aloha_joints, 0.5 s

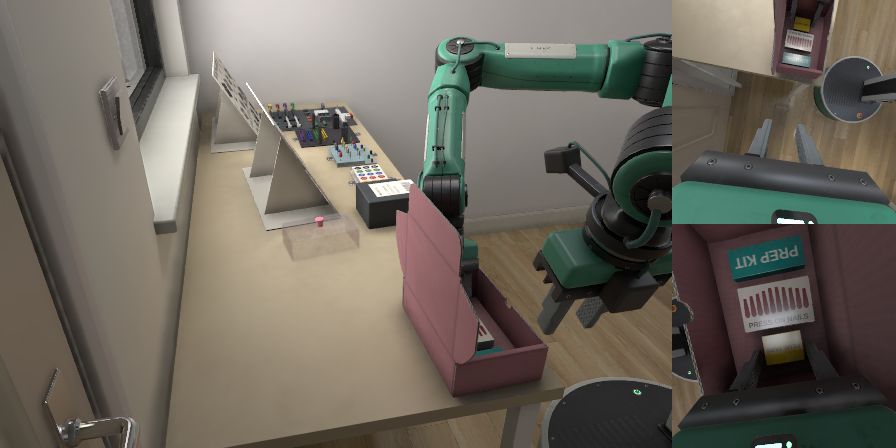R joints 92 30 -115 97 96 -50 -27, 585 -72 22, 2 29 -96, 100 -1 1, 64. L joints 85 52 -68 94 102 -95 -47, 614 269 272, 0 -32 -95, -100 2 0, 35. Torso joints 595. Base. Camera 935 637 625, -18 -86 -48, -98 22 -3
[1.480, 0.903, -1.188, 1.640, 1.780, -1.662, -0.819, 0.32, 1.604, 0.525, -2.015, 1.690, 1.674, -0.866, -0.464, 0.58, 0.595, 0.000, 0.000, 0.000]

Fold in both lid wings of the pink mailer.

[1.507, 0.789, -1.192, 1.605, 1.763, -1.665, -0.739, 0.32, 1.680, 0.558, -1.978, 1.737, 1.732, -0.935, -0.466, 0.58, 0.594, 0.000, 0.000, 0.000]
